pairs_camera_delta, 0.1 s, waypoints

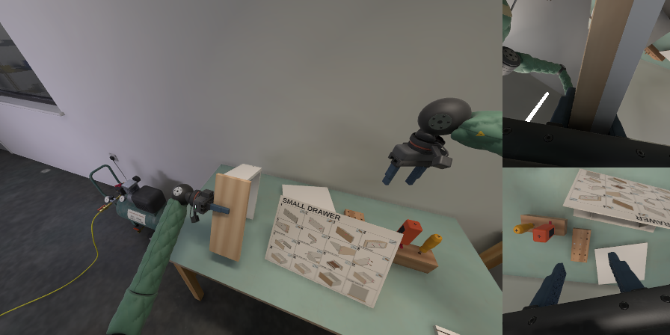R 465 41 557, 0 78 62, -100 0 1, 64. L -85 154 669, 94 21 -27, 31 -21 93, 33. Base. Camera 802, 0 -78 -62

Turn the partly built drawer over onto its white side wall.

R: position x=+0 y=+0 z=-1 rotation rx=+0.2 ry=+0.7 rz=+0.6 | L: position x=+5 y=-23 z=-2 rotation rx=-4.7 ry=-1.1 rz=+1.0 grip=-33 | base forward=+0 left=+0 turn_left=+0.0
